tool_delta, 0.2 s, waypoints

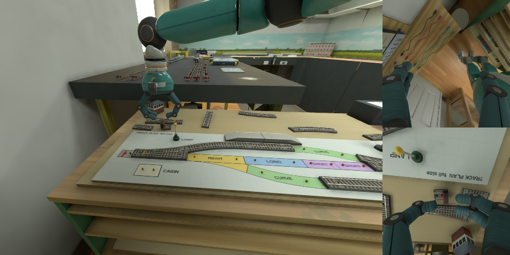R -100 203 422, -1 100 0, -100 -1 -8, 30, tips 0 -25 129, 12 23 130, -12 23 130. L -388 -87 -228, 0 100 0, 79 0 61, 126, tips 0 75 145, 12 -74 147, -12 -74 147. Base. Head -43 30. Camera 255, 0 49 87, 100 0 0

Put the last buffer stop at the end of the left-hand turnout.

R499501510500500500497t500500500i500498500m500499500 B500500500 E501500
